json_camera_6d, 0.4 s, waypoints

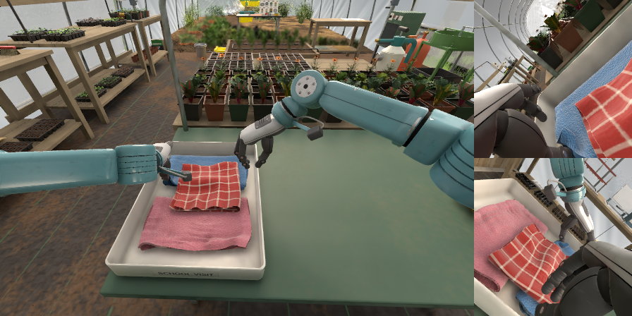R 41 14 530, -4 77 64, -100 -5 0, 13, tips 15 33 124, 21 61 126, 4 61 125. L -204 40 584, -12 59 80, 14 81 -57, 76, tips 15 -30 125, 26 -140 102, 4 -102 126. Base. Head 0 40. Camera 449, 0 -77 -64
{"right": {"position": [0.041, 0.014, 0.530], "rotation": [-0.035, 0.640, -0.767, -0.999, -0.054, 0.001], "gripper": 0.013, "thumb": [0.015, 0.033, 0.124], "index": [0.021, 0.061, 0.126], "middle": [0.004, 0.061, 0.125]}, "left": {"position": [-0.204, 0.040, 0.584], "rotation": [0.983, -0.040, 0.177, 0.135, 0.809, -0.572], "gripper": 0.076, "thumb": [0.015, -0.030, 0.125], "index": [0.026, -0.140, 0.102], "middle": [0.004, -0.102, 0.126]}, "base": [0.000, 0.000, 0.000], "head": [0.000, 0.699]}

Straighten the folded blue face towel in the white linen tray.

{"right": {"position": [0.041, 0.014, 0.530], "rotation": [-0.035, 0.640, -0.768, -0.999, -0.054, 0.001], "gripper": 0.013, "thumb": [0.015, 0.033, 0.124], "index": [0.021, 0.060, 0.125], "middle": [0.004, 0.061, 0.125]}, "left": {"position": [-0.203, 0.040, 0.587], "rotation": [0.969, -0.058, 0.239, 0.195, 0.772, -0.605], "gripper": 0.076, "thumb": [0.015, -0.030, 0.124], "index": [0.026, -0.138, 0.103], "middle": [0.004, -0.102, 0.126]}, "base": [0.000, 0.000, 0.000], "head": [0.000, 0.699]}
